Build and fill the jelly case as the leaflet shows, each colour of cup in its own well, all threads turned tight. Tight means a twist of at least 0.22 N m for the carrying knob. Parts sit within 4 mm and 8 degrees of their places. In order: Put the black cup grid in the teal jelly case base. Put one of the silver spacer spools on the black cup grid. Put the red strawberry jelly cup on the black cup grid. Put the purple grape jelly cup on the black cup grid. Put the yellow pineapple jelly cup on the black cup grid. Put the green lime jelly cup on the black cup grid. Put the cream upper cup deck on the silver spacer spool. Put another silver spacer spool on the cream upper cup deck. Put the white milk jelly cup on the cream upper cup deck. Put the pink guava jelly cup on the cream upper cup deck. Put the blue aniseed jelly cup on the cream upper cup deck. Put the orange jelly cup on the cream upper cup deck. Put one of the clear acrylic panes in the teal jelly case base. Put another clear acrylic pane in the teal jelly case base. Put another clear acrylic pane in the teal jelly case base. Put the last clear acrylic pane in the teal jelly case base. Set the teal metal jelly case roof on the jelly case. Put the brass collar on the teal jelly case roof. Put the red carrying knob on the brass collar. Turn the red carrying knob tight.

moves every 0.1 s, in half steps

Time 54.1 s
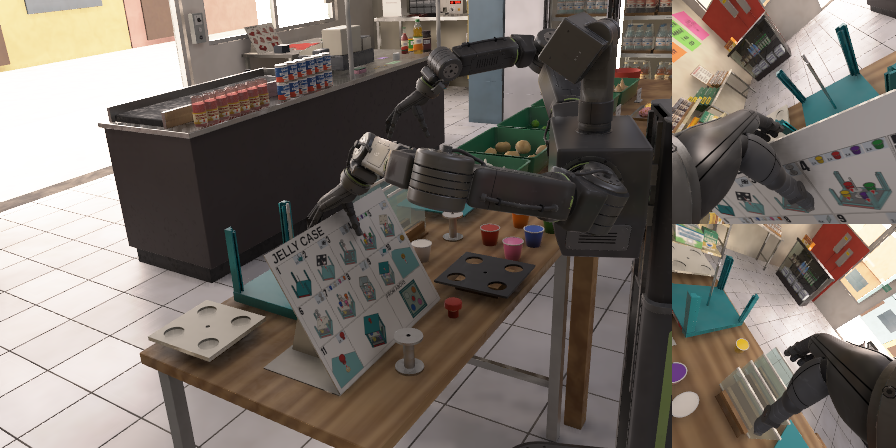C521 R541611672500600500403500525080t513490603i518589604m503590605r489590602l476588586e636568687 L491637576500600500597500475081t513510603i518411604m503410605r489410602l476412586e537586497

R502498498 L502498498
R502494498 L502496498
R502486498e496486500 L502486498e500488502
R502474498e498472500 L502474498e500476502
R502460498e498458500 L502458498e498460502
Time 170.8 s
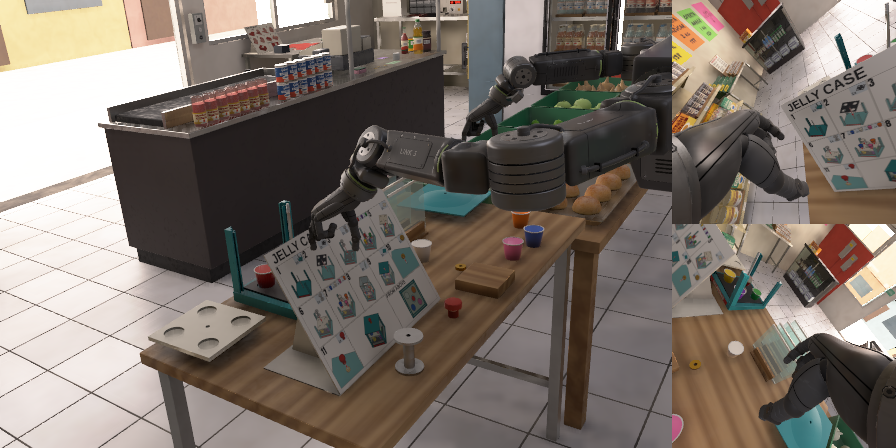C521 R586619665500600500402500519043t513501604i513577605m505536562r492534555l482533550e683573658 L491619517499600501598501481043t513499604i512423606m505463562r492466555l482467550e557568450

B498503499
B498508496
B496514493
B494520491
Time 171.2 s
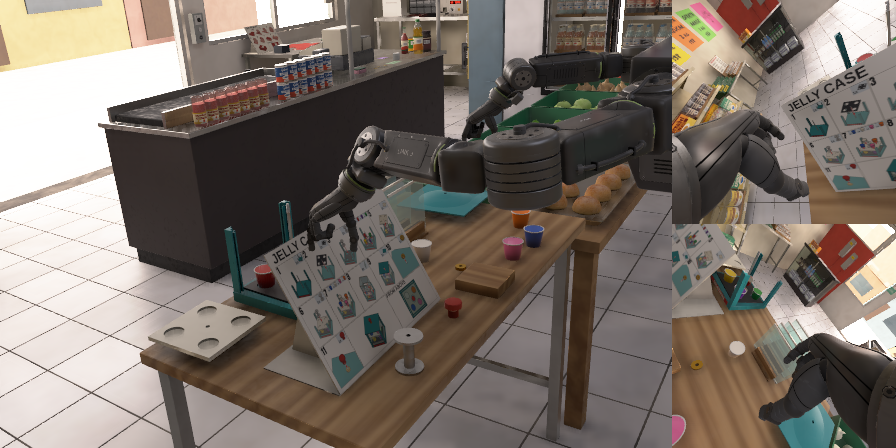C521 R586620664500600499402500521043t513501604i513577605m505536562r492534555l482533550e684573654 L490619518499600500598501480043t513499604i512423606m505463562r492466555l482467550e556568448

B492527489
B490532486
B489537483
B488542481
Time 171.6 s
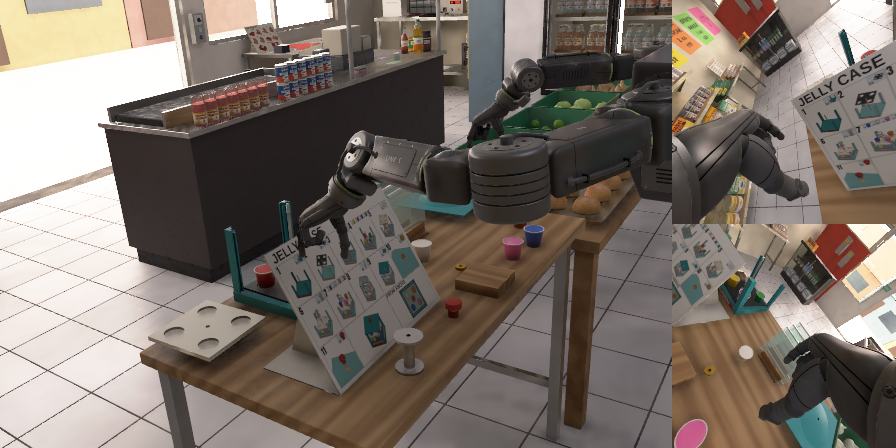C521 R588619653500600500403500525043t513501604i513577605m505536562r492534555l482533550e685573640 L485619510499600501597501476043t513499604i512423606m505463562r492466555l482467550e548568439

B487547479
B485551477
B484554476
B483558474
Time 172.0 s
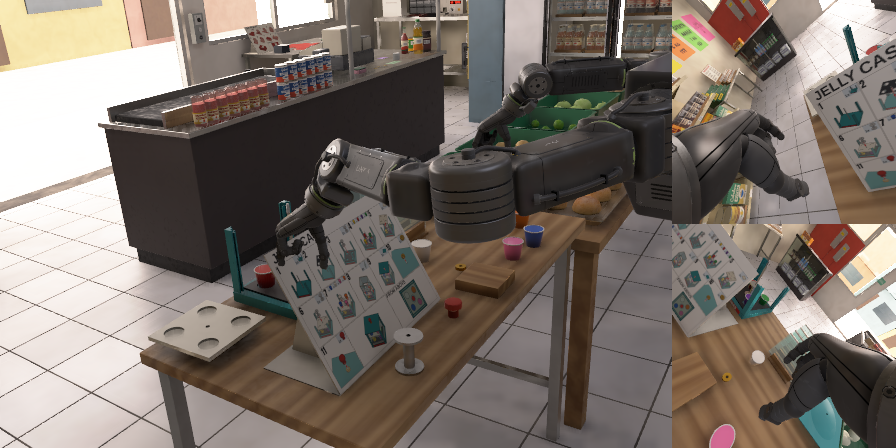C521 R588619637500600500405500531043t513501604i513577605m505536562r492534555l482533550e684573617 L476619501499600501595501469043t513499604i512423606m505463562r492466555l482467550e534568426

B483561473
B482564471
B482566470
B481567470
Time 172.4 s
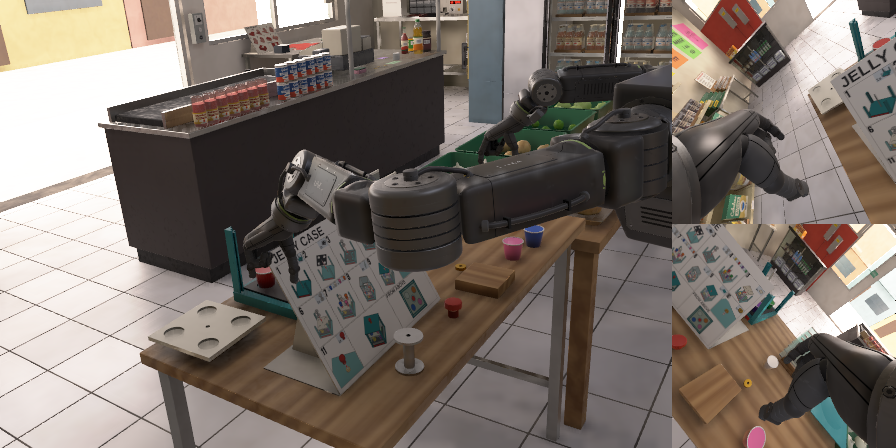C521 R587619616500600500408500539043t513501604i513577605m505536562r492534555l482533550e681573589 L464619491499600501592501461043t513499604i512423606m505463562r492466555l482467550e515568411

B481568470
B481569470
B481569469
B481567469
